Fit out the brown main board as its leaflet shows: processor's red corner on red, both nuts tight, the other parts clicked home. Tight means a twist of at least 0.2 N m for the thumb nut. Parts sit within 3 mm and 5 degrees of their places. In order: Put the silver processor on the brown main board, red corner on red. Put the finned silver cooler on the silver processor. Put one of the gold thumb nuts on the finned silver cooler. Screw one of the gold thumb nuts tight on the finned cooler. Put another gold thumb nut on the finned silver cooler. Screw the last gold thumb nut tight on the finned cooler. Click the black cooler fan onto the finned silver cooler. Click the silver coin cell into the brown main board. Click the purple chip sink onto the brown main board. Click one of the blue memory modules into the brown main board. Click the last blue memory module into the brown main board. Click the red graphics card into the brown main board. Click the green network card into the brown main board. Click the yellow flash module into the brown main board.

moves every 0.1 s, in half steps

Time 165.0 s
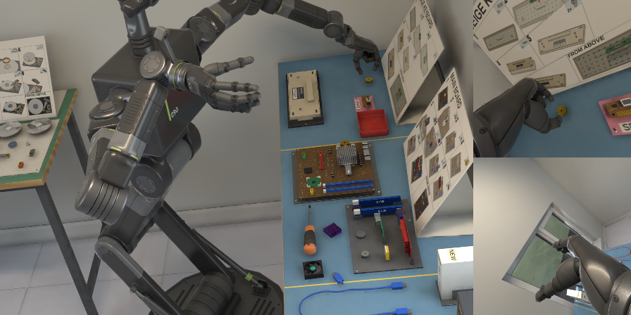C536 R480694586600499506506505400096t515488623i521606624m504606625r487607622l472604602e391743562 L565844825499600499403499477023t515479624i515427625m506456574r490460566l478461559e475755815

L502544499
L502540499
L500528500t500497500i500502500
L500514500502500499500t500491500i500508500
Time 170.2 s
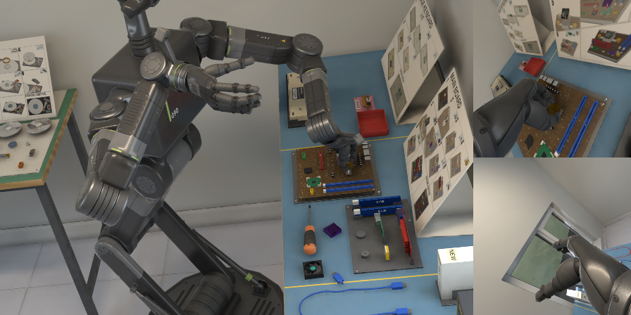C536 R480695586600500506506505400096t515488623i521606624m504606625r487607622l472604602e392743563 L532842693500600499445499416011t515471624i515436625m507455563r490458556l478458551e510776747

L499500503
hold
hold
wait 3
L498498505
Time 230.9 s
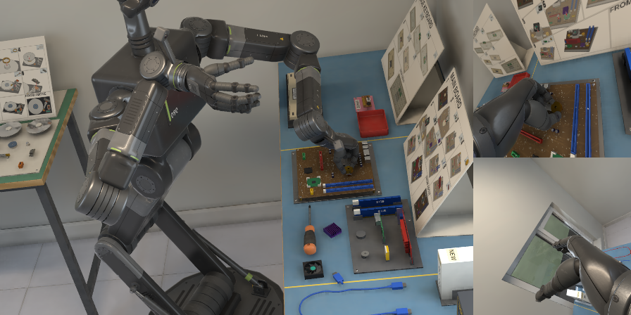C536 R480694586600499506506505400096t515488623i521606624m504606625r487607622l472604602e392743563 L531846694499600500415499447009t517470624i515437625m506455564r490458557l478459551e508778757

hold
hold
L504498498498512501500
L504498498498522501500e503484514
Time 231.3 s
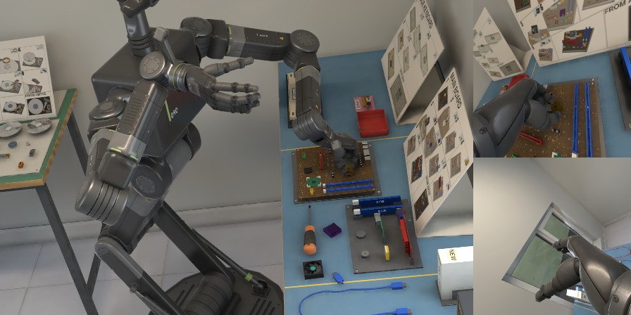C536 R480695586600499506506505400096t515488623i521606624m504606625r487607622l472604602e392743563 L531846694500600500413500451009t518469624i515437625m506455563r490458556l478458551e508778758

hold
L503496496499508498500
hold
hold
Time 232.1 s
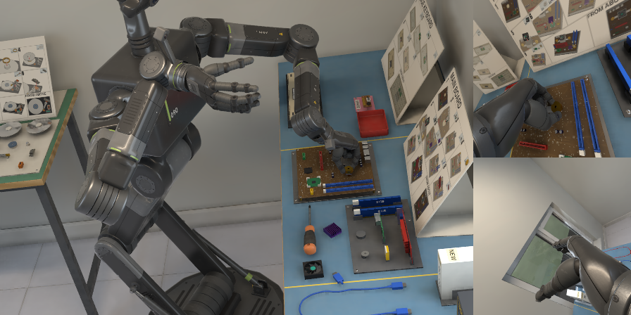C536 R480694586600499506506505400096t515488623i521606624m504606625r487607622l472604602e392743562 L531846695500600500406499465009t518470624i515437625m506455563r490457556l478458551e509775762

hold
hold
L503498496500512500500
L504498495500520500500
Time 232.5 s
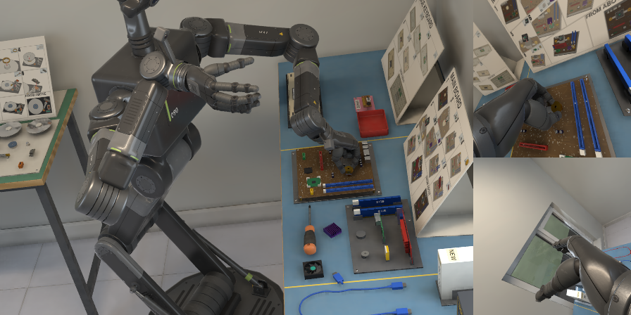C536 R480695586600499506506505400096t515488623i521606624m504606625r487607622l472604602e392743562 L531846695500600500405500468009t518469624i515437625m506455563r490457556l478458551e509775762

L503496496497516499500
hold
L503498496t498461480i509541476
L503498496500502500500
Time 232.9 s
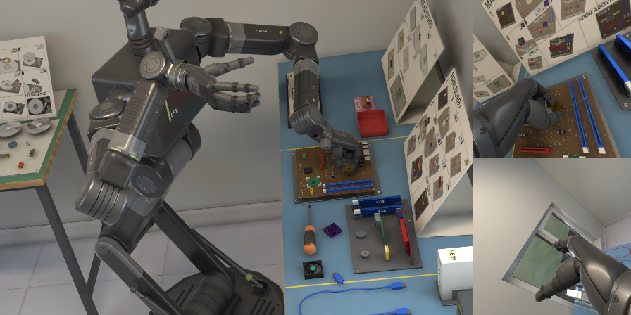C536 R480694586600499506506505400096t515488623i521606624m504606625r487607622l472604602e392743562 L531846695500600499403499474009t518470624i515437625m506455563r490457556l478458551e508775764

hold
L500498500500500500500
hold
hold
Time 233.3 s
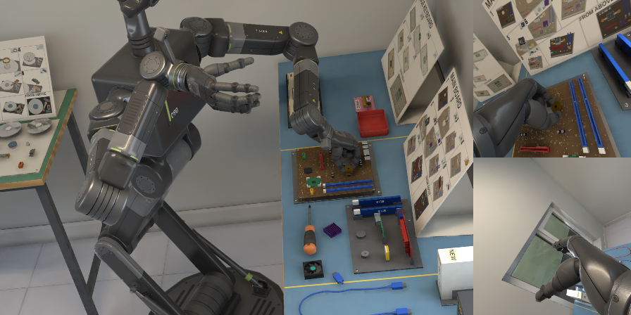C536 R480695586600499506506505400096t515488623i521606624m504606625r487607622l472604602e391743562 L531846695499600500404499473008t518469624i515437625m506455563r490457556l478458551e508775764

hold
L500498500500500500500t497462480i508541476
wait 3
Lt499464483i508540478
Lt498481494i504521493
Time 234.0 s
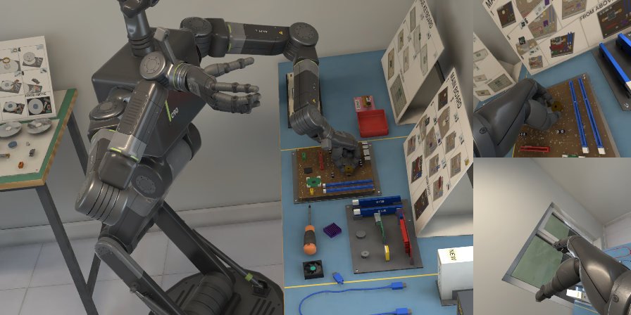C536 R480695586600499506506505400096t515488623i521606624m504606625r487607622l472604602e392743562 L531846695499600500404499473008t518469624i515437625m506455563r490457556l478458551e508775764

Lt500501500i500500501
Li500499500
Lt500501499i500499499
Lt500501499i500499499
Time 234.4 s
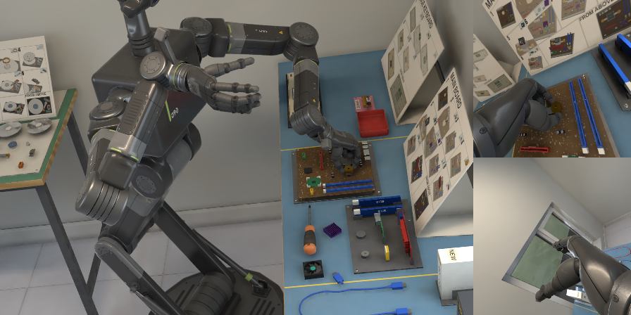C536 R480695586600499506506505400096t515488623i521606624m504606625r487607622l472604602e392743562 L531846694499600500404499473013t518472624i515434626m506455563r490457556l478458551e508775764

Lt500502500i500498500
Lt499506500i500494500m500501505r500501502l500501501
Lt498505501m500501504r500502506l501502506
Li500498500m500500506r500501504l500501504
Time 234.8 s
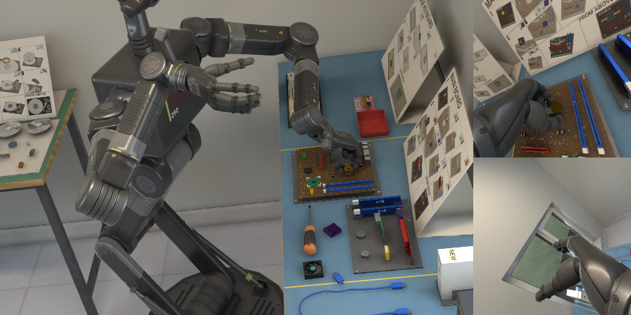C536 R480695586600499506506505400096t515488623i521606624m504606625r487607622l472604602e392743562 L531846694499600500404499473020t517477624i515429625m506456567r490458558l478460553e508775764

Lt498500500m500500506r500503504l500501503
Lm500500506r500502504l501502503
Lm500501503
Lm500500502
Lr500499502l500500501
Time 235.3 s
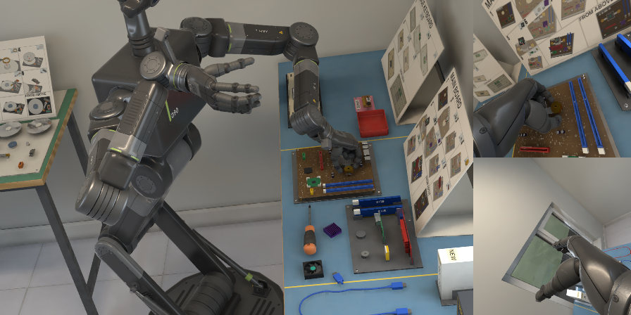C536 R480695586600499506506505400096t515488623i521606624m504606625r487607622l472604602e392743562 L531846694499600500404499473019t515477624i515429626m506457574r490460565l479462558e508775764

hold
L500490500500502500500l500499501
L501478497499504498500
L500466496496504497500l500499501
L494460494493504492500t500501501i500499500
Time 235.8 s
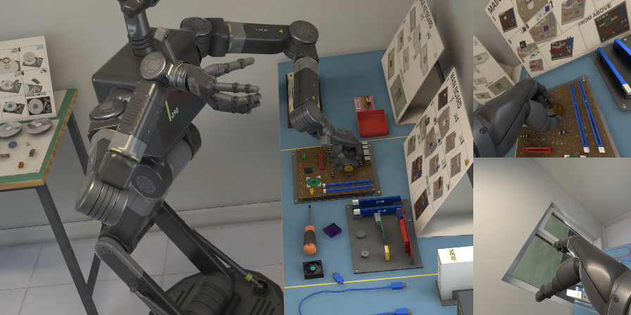C536 R480695586600499506506505400096t515488623i521606624m504606625r487607622l472604602e392743562 L532842694500600499403500475019t515477624i515429626m506457574r490460566l479461559e509773765

L485460490491506487500t500507501i500494500
L478464485485508481500t500512500i500488500
L466470475484510479500t500513500i500487500
L454478461486512478500e503510480
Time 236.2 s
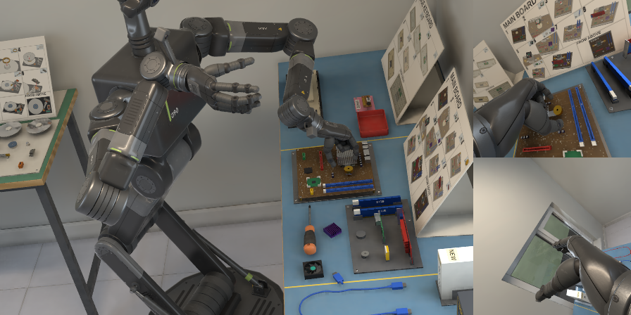C536 R480695586600499506506505400096t515488623i521606624m504606625r487607622l472604602e392743562 L529836691510599491403508479033t515486625i515420626m506457574r490460566l479461560e508773767

L444484446487516480500e504516461
L437492438488516482500e504524448
L443498445489516483500
L454502457490514485500
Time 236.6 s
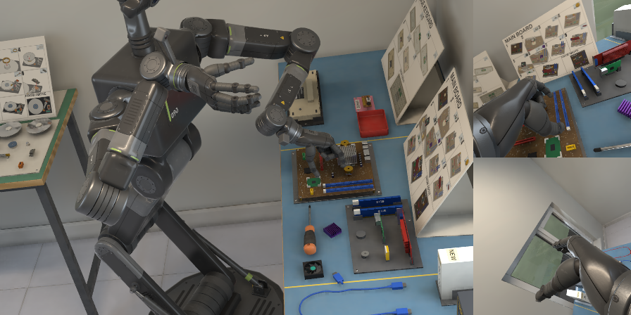C536 R480695586600499506506505400096t515488623i521606624m504606625r487607622l472604602e392743562 L516833678523595479403522490042t515492625i515415626m506457574r490460566l479461560e509777757

L470502473492510489500
L482502487493506492500
L491502496497504495500
L498502501
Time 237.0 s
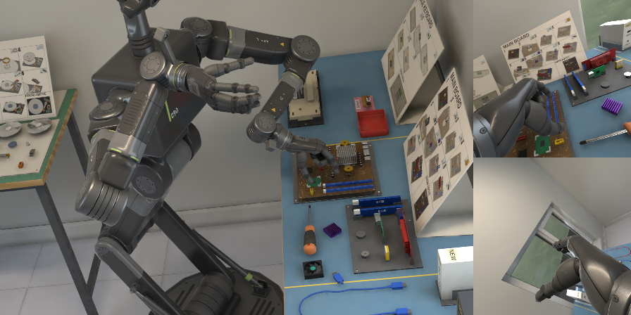C536 R480695586600499506506505400096t515488623i521606624m504606625r487607622l472604602e392743562 L512834674528592474404528494042t515492625i515415626m506457574r490460566l479461560e508781754

hold
hold
hold
B500499500
B502494502
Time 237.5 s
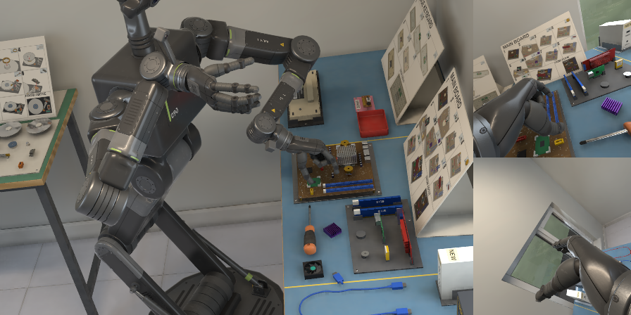C536 R480695586600499506506505400096t515488623i521606624m504606625r487607622l472604602e392743562 L512834674528592474404528494042t515492625i515415626m506457574r490460566l479461560e508781754

B506484507
B510473512
B513463516
B516454519
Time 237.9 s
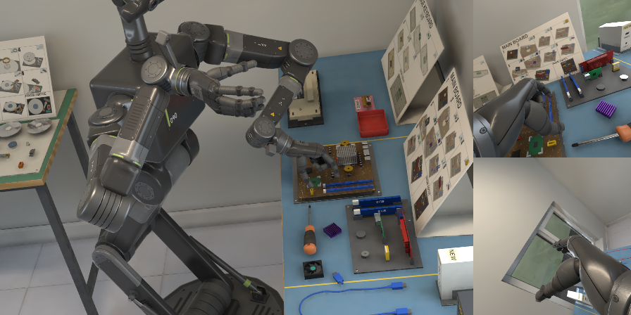C536 R482694579600499509509505401096t515488623i521606624m504606625r487607622l472604602e394743552 L512834667529592474404528491042t515492625i515415626m506457574r490460566l479461560e505781746

B519448522
B521442525
B522440526
B522440526
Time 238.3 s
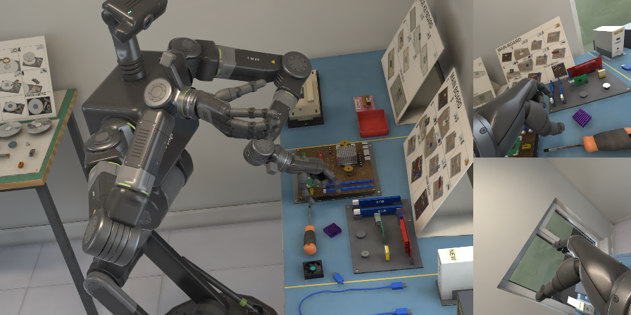C536 R488695558599499516516505401096t515488623i521606624m504606625r487607622l472604602e402743526 L511834649531592477405528485042t515492625i515415626m506457574r490460566l479461560e499781729

B521441525
B520445523
B518449521
B515457518
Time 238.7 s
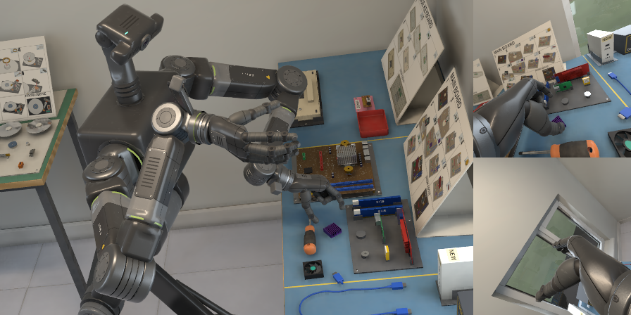C536 R495695539597499522522505403096t515488623i521606624m504606625r487607622l472604602e412743502 L512834631532592479406528478042t515492625i515415626m506457574r490460566l479461560e494781710

B512465515
B509476511
B505487506
hold
